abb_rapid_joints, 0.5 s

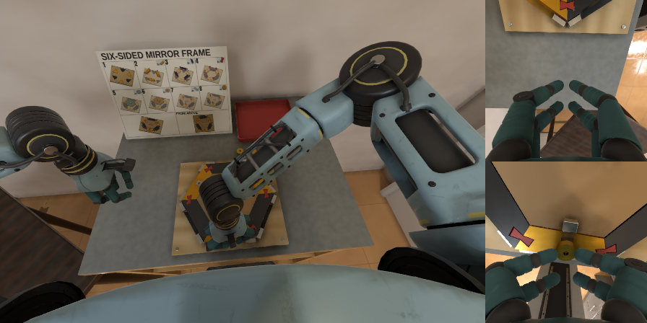R joints 96 3 -120 120 91 -59 -169, 216 18 40, -15 -3 -99, 19 -98 0, 19, tips 19 -17 109, 19 17 109, -19 17 109, -19 -16 109. L joints 117 83 -124 135 -93 83 -128, 340 291 140, 0 0 -100, -100 -1 0, 7, tips 19 12 131, 19 -11 131, -19 -12 131, -19 11 131. Torso joints 752. Base. Head -5 58. Camera 121 -4 588, 53 -5 -85, -9 -100 0
T_ROB_R: MoveAbsJ [96.5,3.0,-119.5,119.6,90.7,-59.4,-168.9], vmax, fine, tool0;
T_ROB_R: g_MoveTo 18.6;
T_ROB_R: Set_thumb [18.5,-17.5,109.2];
T_ROB_R: Set_index [18.6,17.4,109.2];
T_ROB_R: Set_middle [-18.6,16.6,108.6];
T_ROB_R: Set_ring [-18.6,-15.9,109.0];
T_ROB_L: MoveAbsJ [117.1,83.5,-124.1,135.2,-93.1,82.6,-128.3], vmax, fine, tool0;
T_ROB_L: g_MoveTo 7.0;
T_ROB_L: Set_thumb [18.6,11.9,131.3];
T_ROB_L: Set_index [18.6,-11.2,130.8];
T_ROB_L: Set_middle [-18.6,-11.6,130.8];
T_ROB_L: Set_ring [-18.6,11.2,130.9];
Set_torso [752.1];
Set_base [0.0,0.0,0.0];
Set_head [-5.1,58.0];

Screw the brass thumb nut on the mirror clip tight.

T_ROB_R: MoveAbsJ [95.3,5.5,-120.0,121.5,83.1,-54.4,-118.0], vmax, fine, tool0;
T_ROB_R: g_MoveTo 3.2;
T_ROB_R: Set_thumb [18.5,-15.4,107.3];
T_ROB_R: Set_index [18.6,13.3,107.1];
T_ROB_R: Set_middle [-18.6,14.0,106.7];
T_ROB_R: Set_ring [-18.6,-13.4,107.0];
T_ROB_L: MoveAbsJ [117.0,83.3,-124.1,135.0,-93.1,82.5,-128.2], vmax, fine, tool0;
T_ROB_L: g_MoveTo 7.3;
T_ROB_L: Set_index [18.6,-11.6,130.9];
T_ROB_L: Set_middle [-18.6,-11.9,131.0];
T_ROB_L: Set_ring [-18.6,11.6,131.1];
Set_base [0.0,0.1,0.0];
